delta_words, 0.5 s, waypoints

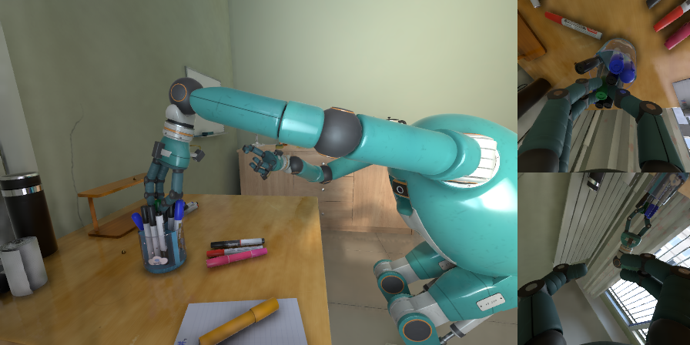R -41 108 763, -74 -28 -61, 42 52 -74, 42, tips 0 -30 129, 12 29 131, -12 29 131. L -222 162 481, -35 94 -5, 75 25 -61, 6, tips 0 12 145, 12 -10 146, -12 -11 147. Camera 303, -1 21 98, 100 5 0

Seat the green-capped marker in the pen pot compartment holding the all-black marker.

R open 1t500500500i500501500m500500500 L down 2 away 1 close 6t500490496i500507497m500508497
